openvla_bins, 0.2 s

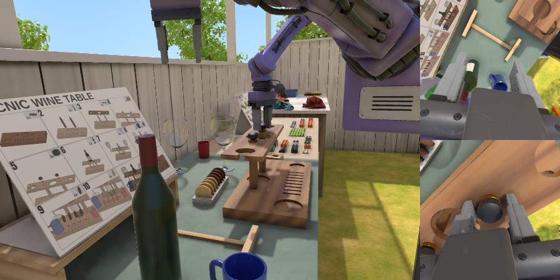R 184 -49 973, 5 97 23, 77 -18 61, 44. L -60 -176 584, 5 90 44, 100 -4 -3, 60. Base. Camera 1153, -5 -97 -24

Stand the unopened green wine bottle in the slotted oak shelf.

127 112 125 129 125 126 120 123 139 114 124 127 128 163 128 128 128
